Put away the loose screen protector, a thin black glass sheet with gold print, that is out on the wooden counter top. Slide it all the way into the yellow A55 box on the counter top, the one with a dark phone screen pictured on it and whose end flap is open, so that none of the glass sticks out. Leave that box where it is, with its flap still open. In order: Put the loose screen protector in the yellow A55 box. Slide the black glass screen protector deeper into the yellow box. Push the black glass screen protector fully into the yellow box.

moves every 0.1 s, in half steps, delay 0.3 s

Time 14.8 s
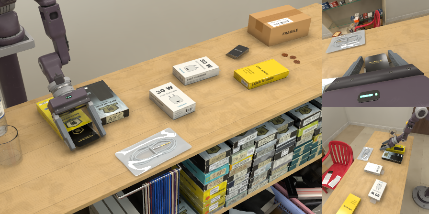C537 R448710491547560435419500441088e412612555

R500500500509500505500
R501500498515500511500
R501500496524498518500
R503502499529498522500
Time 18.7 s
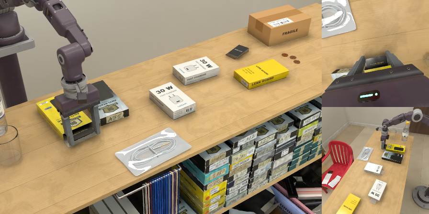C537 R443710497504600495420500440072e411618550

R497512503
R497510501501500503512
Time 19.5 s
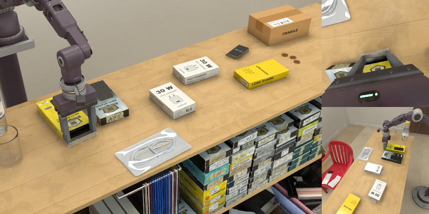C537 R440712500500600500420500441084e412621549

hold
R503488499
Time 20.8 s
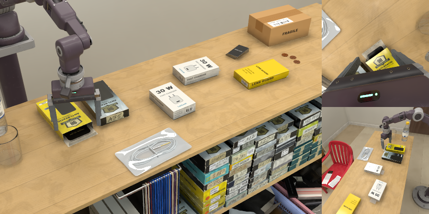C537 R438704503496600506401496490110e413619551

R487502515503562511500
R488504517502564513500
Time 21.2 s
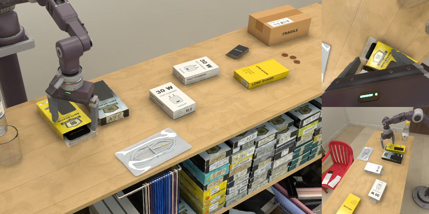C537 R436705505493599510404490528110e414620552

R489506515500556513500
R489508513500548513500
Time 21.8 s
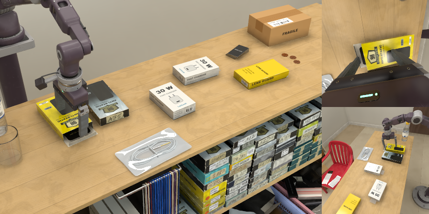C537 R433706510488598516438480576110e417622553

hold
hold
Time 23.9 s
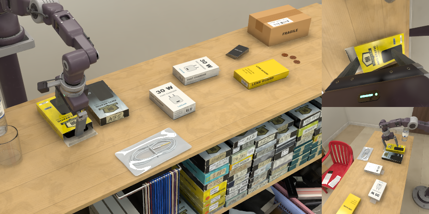C537 R430706514478592531445462574110e417634548

R503496497497500497500
R506490494492500493500
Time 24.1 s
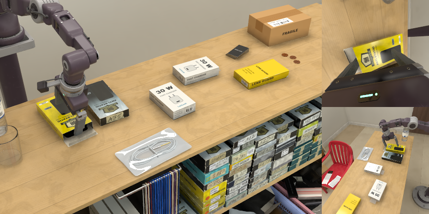C537 R430706514477592531445461574110e417634548

R511478487483500486500
R514470481476500482500
R518464476472500481500
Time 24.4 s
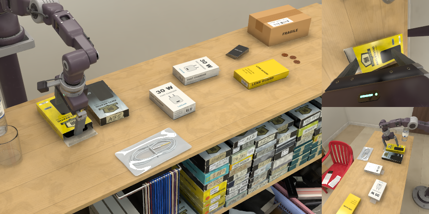C537 R430706514478593530445463575110e417631549

R519464474472500481500
R519464472471500478500
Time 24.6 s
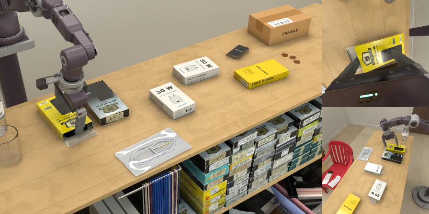C537 R431705513481595526444468576110e417628550

R519466474473500479500
R515472478478500485500
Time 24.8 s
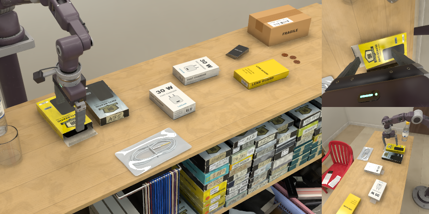C537 R433700510489598515441482579110e416616555

R511480485484500491500
R506490494
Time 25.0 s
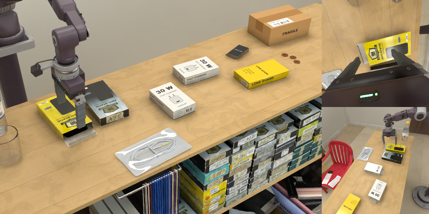C537 R435697507497600505440494580110e414609559

hold
R501500498
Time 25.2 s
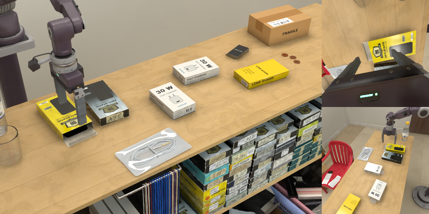C537 R436694505502600498440502580110e414607561

hold
R500500500501500498500
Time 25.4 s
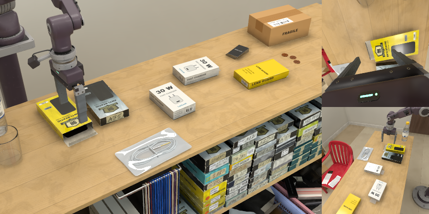C537 R437693505503600496441505580110e413606562

hold
hold
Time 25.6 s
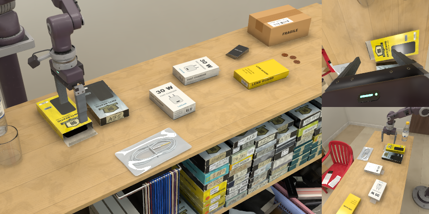C537 R437693504503600496441505580110e413606562

hold
hold
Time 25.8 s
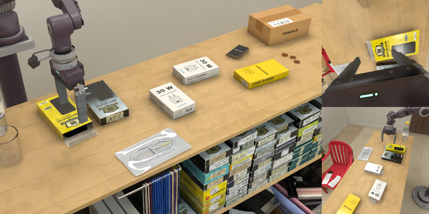C537 R437693505503600496441505580110e413606562

hold
hold
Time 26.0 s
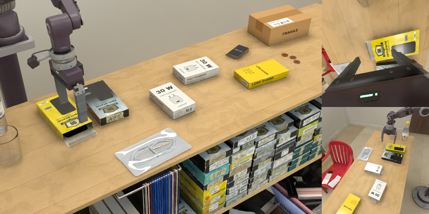C537 R437693505504600496441505580110e413606562

hold
hold
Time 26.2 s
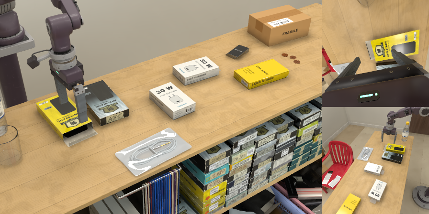C537 R437693505504600496441505580110e413606562

hold
hold
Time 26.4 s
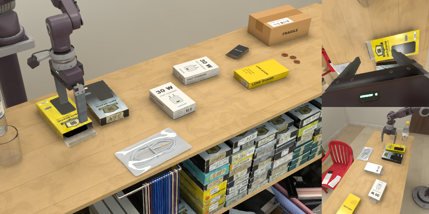C537 R437693505503600496441505580110e413606562

hold
hold
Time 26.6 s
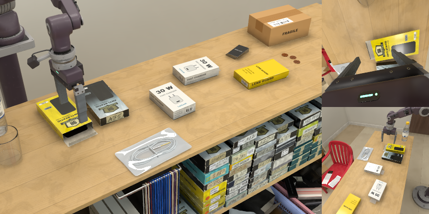C537 R437693505503600496441505580110e413606562

done
